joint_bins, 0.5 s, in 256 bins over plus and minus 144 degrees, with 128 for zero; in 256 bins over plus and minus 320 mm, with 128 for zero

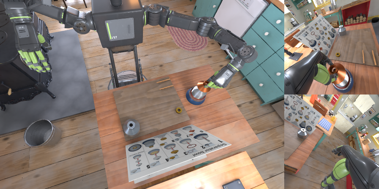R joints 8 121 30 111 -66 79 -146, 369 -325 383, 0 0 -100, 100 0 0, 96, tips 15 -12 123, 21 106 124, 4 106 125, -13 107 122, -28 104 102. L joints 89 62 -73 56 118 -89 -44, 513 427 176, -19 -19 -96, -70 71 0, 16, tips 16 -24 124, 16 -65 126, 7 -45 63, -10 -43 56, -22 -42 51. Torso joints 399. Base. Camera 825 -18 827, -43 10 -90, 19 98 1

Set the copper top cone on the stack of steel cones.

128 128 128 128 128 128 128 255 128 128 128 128 128 128 128 128 128 128 128 128 128 128 128 123 129 128 129 129 132 126 1 128 128 128 128 128 128 128 128 128 128 128 128 128 128 128 128 128 128 128
